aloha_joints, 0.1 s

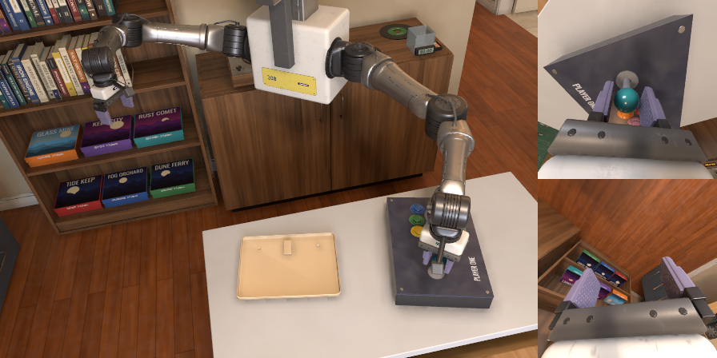R joints 115 56 -102 93 105 -97 122, 534 -360 1090, 1 2 -100, 100 7 2, 94. L joints 89 63 -92 52 -88 87 -15, 550 646 923, 0 0 -100, -8 -100 0, 41. Torso joints 336. Base. Camera 1331 727 1860, -62 -43 -66, -50 86 -10
[1.557, 1.102, -1.610, 0.911, -1.543, 1.526, -0.267, 0.43, 2.013, 0.980, -1.784, 1.620, 1.827, -1.694, 2.131, 1.00, 0.336, 0.000, 0.000, 0.000]

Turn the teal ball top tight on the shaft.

[1.550, 1.102, -1.598, 0.913, -1.549, 1.529, 0.292, 0.43, 2.013, 0.980, -1.784, 1.620, 1.827, -1.694, 2.131, 1.00, 0.336, 0.000, 0.000, 0.000]
